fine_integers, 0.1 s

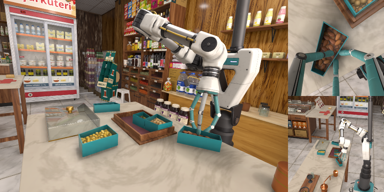R 346 94 38, 20 10 -97, -87 -44 -22, 17, tips 0 -13 200, 13 8 200, -14 8 199. Base. Camera 801 405 277, -52 -82 -23, -85 53 6
34590,9448,3758,-25086,15437,-1766,1700,0,-1320,19975,1302,777,19997,-1424,798,19947,0,0,0

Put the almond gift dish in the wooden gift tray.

34612,9461,3764,-25085,15436,-1769,780,0,-725,19975,808,478,19998,-1029,605,19946,2,9,2
